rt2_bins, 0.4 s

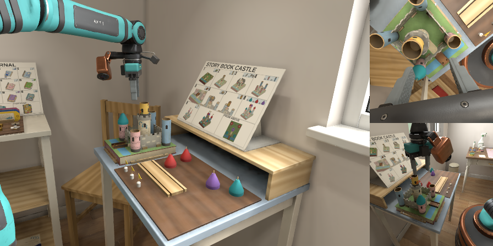R 424 399 236, 5 -2 -100, -22 -97 1, 58. Camera 335 -547 415, 28 91 -29, 96 -28 4

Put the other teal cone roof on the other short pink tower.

0 173 65 128 127 117 129 121
